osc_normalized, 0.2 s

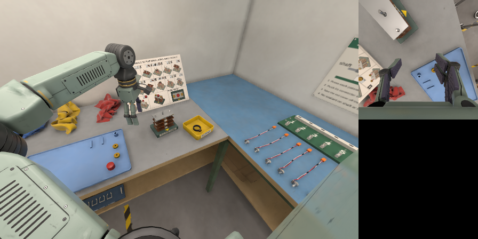R 723 -121 945, 0 0 -100, -80 60 0, 79. Base. Camera 228 -44 1319, 65 -39 -65, -52 -86 0

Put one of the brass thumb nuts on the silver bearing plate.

[0.000, 0.246, -0.108, 0.004, 0.002, 0.451, -0.01, 0.000, 0.000, 0.000]
